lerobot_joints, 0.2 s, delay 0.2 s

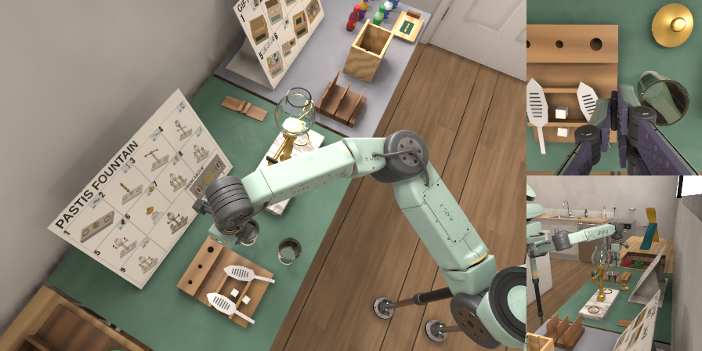R joints 42 108 -84 86 -73 96 55, 782 29 140, 2 0 -100, -15 -99 -1, 5. Torso joints 619. Base. Camera 668 232 961, 11 -42 -90, -94 -34 4
{"j1.pos": 42.0, "j2.pos": 107.9, "j3.pos": -84.0, "j4.pos": 85.7, "j5.pos": -73.3, "j6.pos": 96.0, "j7.pos": 54.5, "grip.pos": 4, "t1.pos": 619.0, "forward.pos": 0.0, "left.pos": 0.0, "turn_left.pos": 0.0}

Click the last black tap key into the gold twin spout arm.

{"j1.pos": 56.1, "j2.pos": 110.7, "j3.pos": -77.2, "j4.pos": 93.6, "j5.pos": -69.0, "j6.pos": 99.5, "j7.pos": 50.9, "grip.pos": 0, "t1.pos": 619.0, "forward.pos": 0.0, "left.pos": -0.1, "turn_left.pos": 0.0}
